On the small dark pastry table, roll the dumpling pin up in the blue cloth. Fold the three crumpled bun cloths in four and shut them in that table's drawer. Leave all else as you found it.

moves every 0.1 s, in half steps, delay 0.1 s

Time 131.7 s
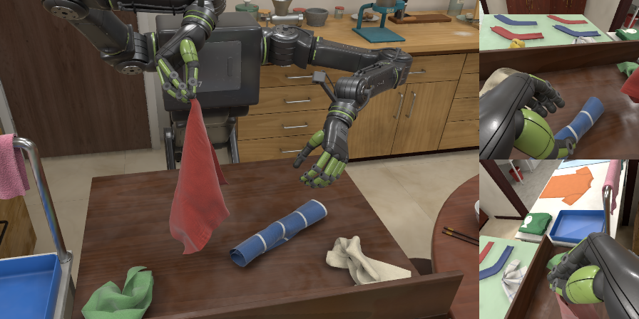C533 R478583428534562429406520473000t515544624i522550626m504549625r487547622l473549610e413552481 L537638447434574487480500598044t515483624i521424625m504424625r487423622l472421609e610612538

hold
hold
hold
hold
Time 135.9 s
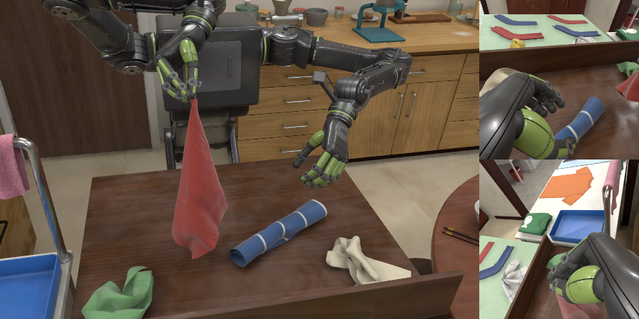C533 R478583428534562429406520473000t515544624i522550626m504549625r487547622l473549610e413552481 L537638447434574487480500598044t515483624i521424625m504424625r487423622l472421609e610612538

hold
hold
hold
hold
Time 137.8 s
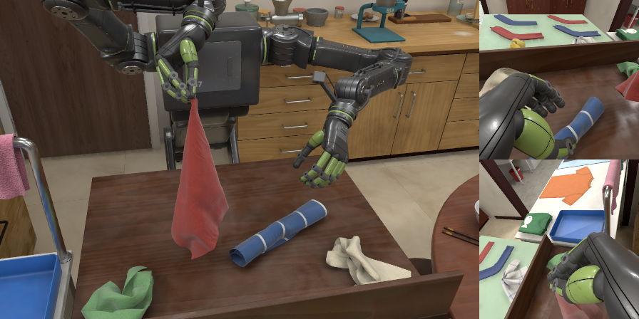C533 R478583428534562429406520473000t515544624i522550626m504549625r487547622l473549610e413552481 L537638447434574487480500598044t515483624i521424625m504424625r487423622l472421609e610612538

hold
hold
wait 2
L489498502502500502500t500495500i500505500m500505500r500505500l500505500
L481498502501500504500
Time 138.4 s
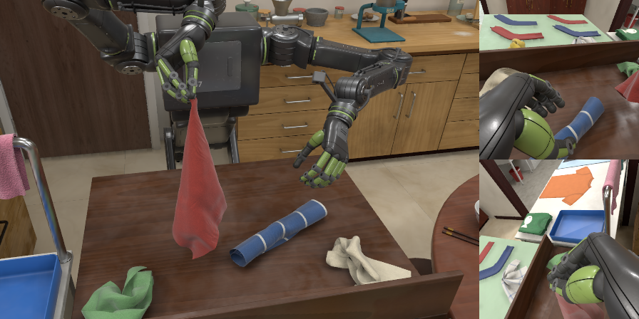C533 R478583428534562429406520473000t515544624i522550626m504549625r487547622l473549610e413552481 L537638447434574487480500598044t515483624i521424625m504424625r487424622l472422609e610612538

L469498502500498508500t500498500i499500500m501500500
L461496500500498510500t501494499i500502500m500501500
L455498501500498510500t500499500i500501500
L453498503500498510500t500495500i500504500m500503500
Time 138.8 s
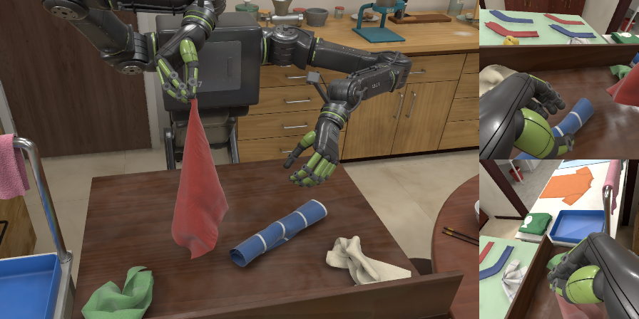C533 R478583428534562429406520473000t515544624i522550626m504549625r487547622l473549610e413552481 L531637447430570486479498598034t515477624i521428625m504427625r487428622l472426609e609613536

L451498502500498512500t500502500i500499500m500499500
L451498500500498512500t500502500i500499500m500501500
L449498500500498512500i500499500m500500501
L449500500500498512500m500501500
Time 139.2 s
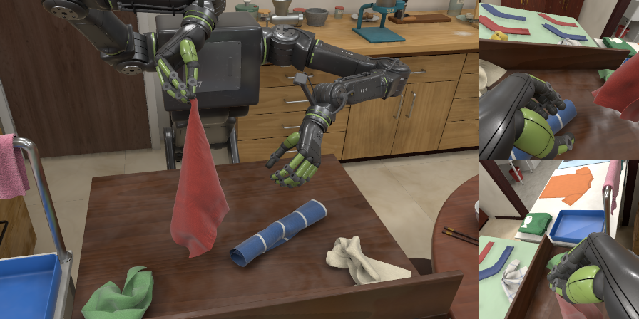C533 R478583428534562429406520473000t515544624i522550626m504549625r487547622l473549610e413552481 L520637447424564485478497598034t515477624i521428625m504428625r487428622l472426609e607616531

L451500498500498512500e483516472
L451500498502496511500
L449500498502498511500
L449502498502498511500
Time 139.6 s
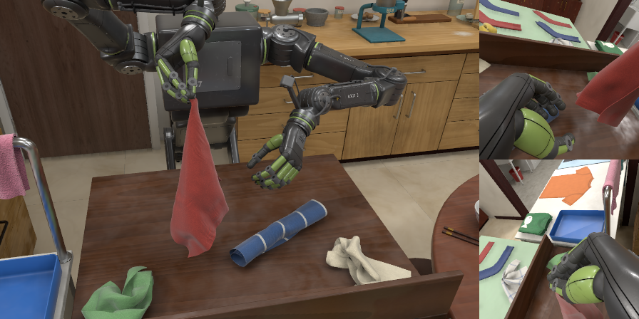C533 R478583428534562429406520473000t515544624i522550626m504549625r487547622l473549610e413552481 L510637446419557484476494597034t515478624i521429625m504429625r487428622l472426609e603620525

L455502499500498510500
L459502500500498510500
L469502500500498508500
L478500498
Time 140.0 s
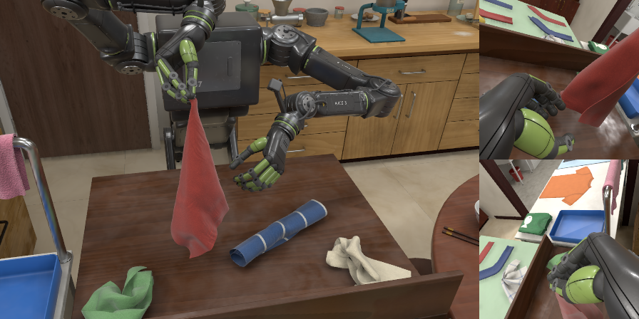C533 R478584428534562429406520473000t515544624i522550626m504549625r487547622l473549610e413552481 L501638446416551483476491597034t515478624i521429625m504429625r487428622l472426609e598626519

L488500500500500502500
hold
hold
hold
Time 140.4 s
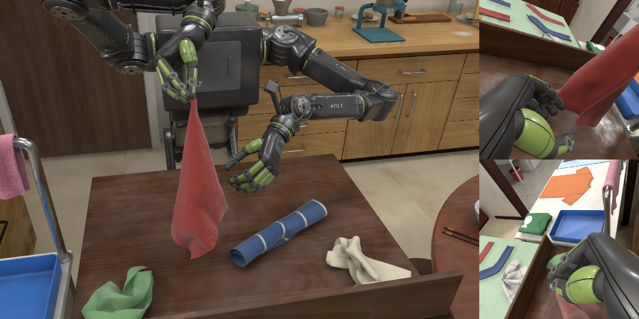C533 R478583428534562429406520473000t515544624i522550626m504549625r487547622l473549610e413552481 L499638445415549483476491597034t515478624i521429625m504429625r487428622l472426609e596628518

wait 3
L496498501
L492500500
L486502499
L482502496
L480502496e487500483
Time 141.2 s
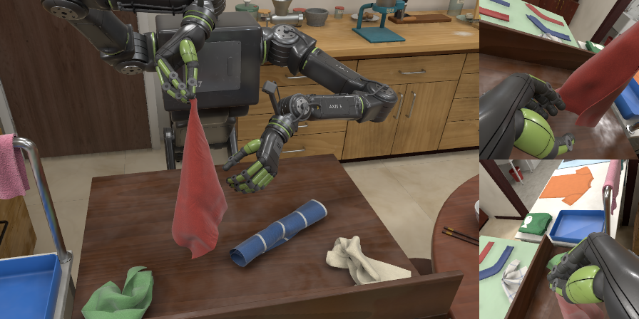C533 R478583428534562429406520473000t515544624i522550626m504549625r487547622l473549610e413552481 L497639445415549483476491597034t515478624i521429625m504429625r487428622l472426609e595629517

L478502496
L478502496
L478504498
L478504498
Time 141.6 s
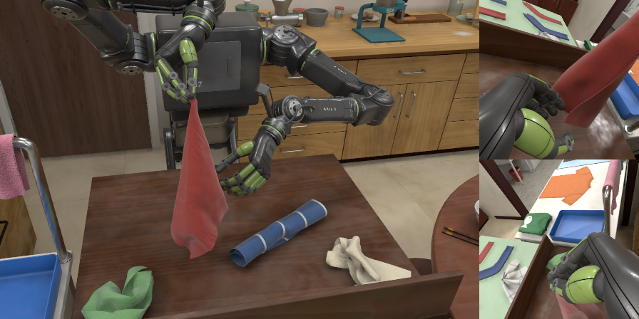C533 R477583428534562429406520473000t515544624i522550626m504549625r487547622l473549610e413552481 L493640444415549483476491597034t515478624i521429625m504429625r487428622l472426609e592630513

L478502496
L480502496
L482502496
L486502499
